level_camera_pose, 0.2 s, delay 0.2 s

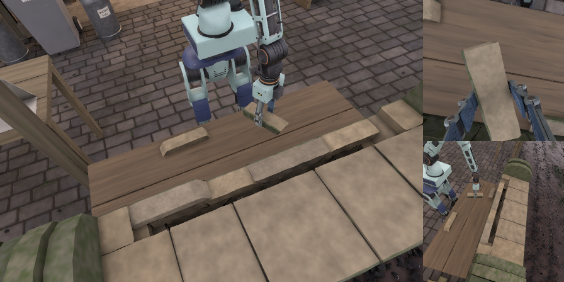R 132 731 618, 0 100 0, 69 0 73, 59. Base. Camera 919, -8 81 58, 100 10 0
R533683405500600500569500573059 B500500500

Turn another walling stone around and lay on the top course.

R543669396500600500596500528045
